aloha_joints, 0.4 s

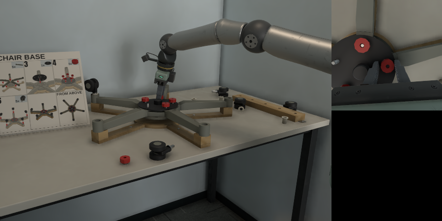R joints 1 71 -15 33 13 63 149, 818 -71 85, 23 -5 -97, 36 -92 14, 35. Torso joints 460. Camera 75 974 427, 54 -79 -30, -82 -57 1
[0.009, 1.238, -0.259, 0.584, 0.233, 1.098, 2.605, 0.32, 0.460]

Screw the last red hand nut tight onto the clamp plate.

[0.010, 1.209, -0.261, 0.561, 0.228, 1.150, 2.596, 0.32, 0.460]
